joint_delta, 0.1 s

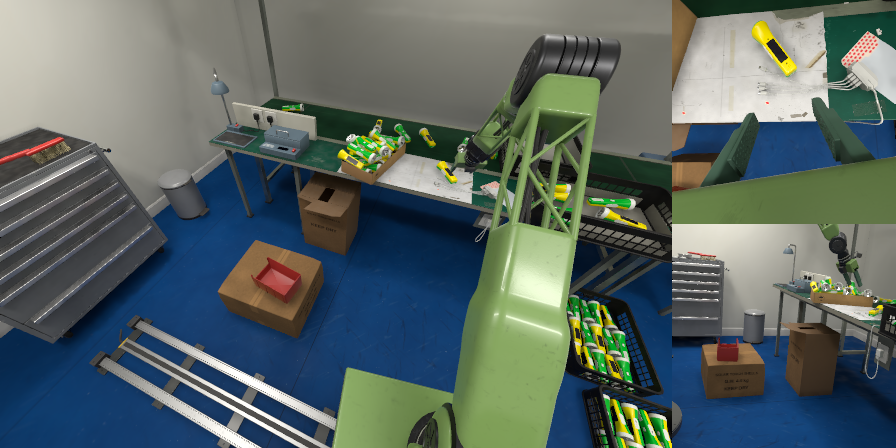R joints 8 53 88 -146 -6 -44, 1097 -131 918, 58 -2 -82, 3 -100 5, 70. Torso joints 676. Base. Camera 18 213 1597, 67 15 -73, 22 -98 0

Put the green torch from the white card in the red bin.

R507541409571428390497 B500500500
